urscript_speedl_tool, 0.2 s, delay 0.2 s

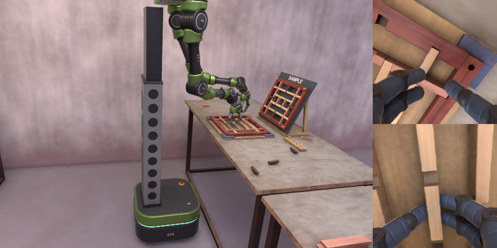R 383 657 1841, -2 100 1, -98 -1 -22, 9, tips 0 -14 145, 12 12 146, -12 12 146. L 479 603 2009, 0 100 0, 80 0 61, 22, tips 0 20 145, 12 -19 147, -12 -19 147. Base. Camera 677, 2 34 94, 100 -5 0

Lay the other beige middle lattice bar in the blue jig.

speedl(in_tool([-0.002, 0.000, 0.011, 0.00, 0.00, 0.00]), a=5) # right
rq_move(255) # right
set_thumb([0.000, 0.000, 0.000]) # right
set_index([0.000, 0.000, 0.000]) # right
set_middle([0.000, 0.000, 0.000]) # right
speedl(in_tool([0.000, 0.000, 0.000, 0.00, 0.00, 0.00]), a=5) # left
rq_move(210) # left
set_thumb([0.000, 0.000, 0.000]) # left
set_index([0.000, 0.000, 0.000]) # left
set_middle([0.000, 0.000, 0.000]) # left
set_base([0.000, 0.000, 0.00])
